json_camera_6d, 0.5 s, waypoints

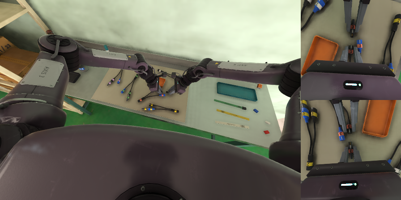R 143 -60 714, -45 37 81, 7 -89 45, 15. L 69 -65 717, 45 43 78, -8 89 -45, 16. Base. Camera 628, 0 -45 -89
{"right": {"position": [0.143, -0.060, 0.714], "rotation": [-0.889, -0.262, -0.376, 0.071, -0.890, 0.450], "gripper": 0.015}, "left": {"position": [0.069, -0.065, 0.717], "rotation": [0.889, -0.144, -0.436, -0.075, 0.891, -0.447], "gripper": 0.016}, "base": [0.000, 0.000, 0.000]}

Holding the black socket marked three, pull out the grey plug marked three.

{"right": {"position": [0.143, -0.060, 0.714], "rotation": [-0.889, -0.262, -0.376, 0.071, -0.890, 0.450], "gripper": 0.000}, "left": {"position": [0.069, -0.065, 0.717], "rotation": [0.889, -0.143, -0.436, -0.075, 0.891, -0.447], "gripper": 0.000}, "base": [0.000, 0.000, 0.000]}
